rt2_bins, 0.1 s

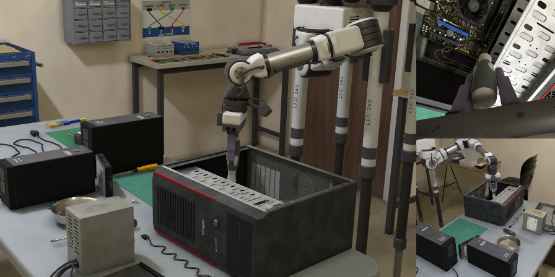R 740 135 229, 7 0 -100, 80 60 6, 31. Base. Camera 1837 1256 731, -64 -71 -28, -75 67 1

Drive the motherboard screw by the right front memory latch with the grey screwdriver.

0 127 128 128 132 128 84 205 128 128 128
